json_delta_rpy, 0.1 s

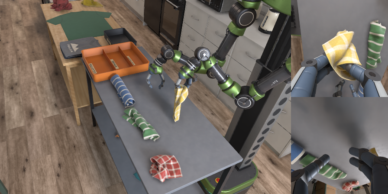R 544 -314 131, 8 31 -95, -89 44 7, 39, tips 0 -29 145, 12 27 147, -12 27 147. L 478 -124 232, 9 0 -100, 100 2 9, 0, tips 0 4 141, 12 -4 144, -12 -7 144. Base. Camera 1146 742 1083, -34 -67 -65, -91 41 5

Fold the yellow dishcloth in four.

{}
